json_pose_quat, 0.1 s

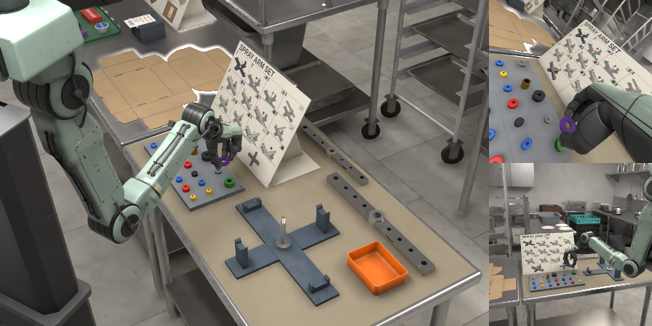R 604 -15 94, 1 0 -100, 100 -1 1, 31, tips 20 31 148, 31 81 149, 8 81 150, -14 50 69. Base. Camera -636 -864 1265, 66 42 -62, 50 -86 -4
{"arm": {"position": [0.604, -0.015, 0.094], "rotation": [0.004, 0.710, 0.704, 0.004], "gripper": 0.031, "thumb": [0.020, 0.031, 0.148], "index": [0.031, 0.081, 0.149], "middle": [0.008, 0.081, 0.150], "ring": [-0.014, 0.050, 0.069]}, "base": [0.000, 0.000, 0.000]}

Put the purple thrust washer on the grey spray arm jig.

{"arm": {"position": [0.579, -0.058, 0.118], "rotation": [0.003, 0.711, 0.704, 0.001], "gripper": 0.016, "thumb": [0.021, 0.046, 0.145], "index": [0.030, 0.075, 0.148], "middle": [0.008, 0.072, 0.147], "ring": [-0.014, 0.051, 0.067]}}
